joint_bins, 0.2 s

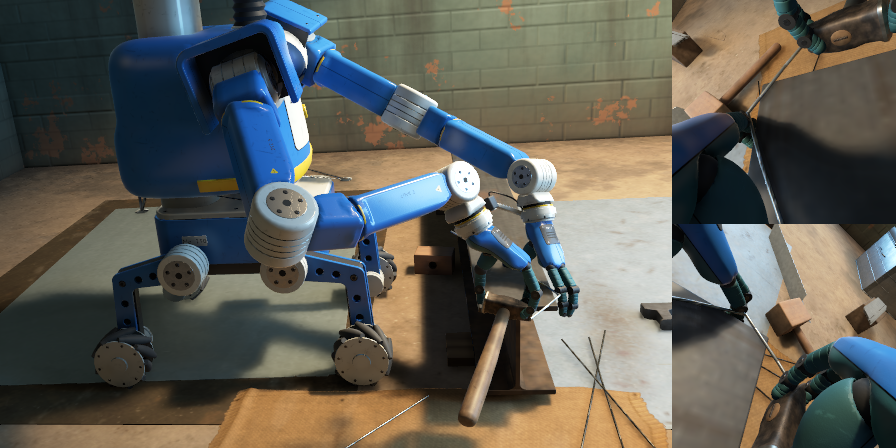R joints 16 59 -32 115 30 -78 64, 505 -311 220, -12 1 -99, 94 -33 -12, 56, tips 14 13 124, 24 78 125, -2 90 126. L joints 68 -8 -62 28 75 -53 -14, 577 -181 171, -25 11 -96, -52 83 23, 96, tips 16 38 105, 20 -130 106, 4 -130 108. Torso joints 20. Base. Camera 379 -1467 784, -12 94 -33, 99 10 -8

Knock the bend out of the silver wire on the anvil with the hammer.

131 128 128 122 131 131 123 110 128 128 128 128 128 128 128 128 128 128 128 128 128 128 128 128 255 128 128 128 128 128 128 128 128 128 128 128 128 128
